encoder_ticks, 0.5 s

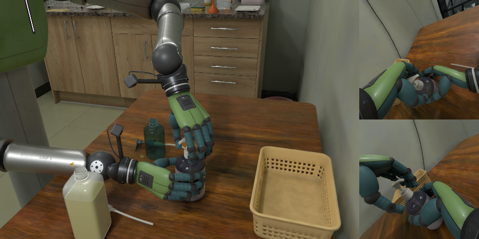R joints 16 -1 -31 69 -24 -4 114, 627 78 827, 42 88 -21, 90 -43 0, 61, tips 18 6 124, 22 81 126, 5 82 126, -12 84 121, -27 81 109. L joints 71 32 -89 88 51 -49 40, 615 68 882, 0 0 -100, -88 47 0, 55, tips 15 -11 124, 21 -81 125, 4 -82 125, -13 -82 122, -28 -85 110. Camera 962 -449 1293, -51 73 -46, 83 56 -4
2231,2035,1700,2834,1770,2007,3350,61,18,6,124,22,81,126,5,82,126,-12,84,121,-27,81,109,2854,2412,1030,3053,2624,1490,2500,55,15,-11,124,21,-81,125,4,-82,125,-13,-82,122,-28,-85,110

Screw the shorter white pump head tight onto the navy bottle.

2232,2036,1697,2830,1774,2005,3354,46,19,45,117,21,61,122,4,70,123,-12,79,121,-27,80,109,2806,2267,1091,3005,2401,1049,3125,56,15,-11,124,21,-82,125,4,-82,125,-13,-83,122,-28,-85,110
